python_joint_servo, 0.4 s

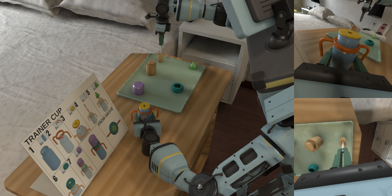R joints 102 59 -69 64 79 -94 8, 562 -536 132, 0 0 -100, -8 -100 0, 7. L joints 71 27 -68 80 133 -24 94, 564 -30 48, 29 -94 -18, -96 -29 0, 59. Torso joints 409. Base. Camera 383 963 996, 13 -76 -64, -99 -17 0
right.servo_j([1.780, 1.029, -1.207, 1.116, 1.387, -1.646, 0.141])
right.gripper.move(0.007)
left.servo_j([1.239, 0.467, -1.190, 1.404, 2.326, -0.424, 1.640])
left.gripper.move(0.059)
torso.move(0.409)
base.move(0.000, 0.000, 0.000)

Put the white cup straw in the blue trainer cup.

right.servo_j([1.890, 1.019, -1.167, 1.120, 1.374, -1.791, 0.148])
right.gripper.move(0.000)
left.servo_j([1.238, 0.465, -1.189, 1.402, 2.325, -0.425, 1.637])
left.gripper.move(0.049)
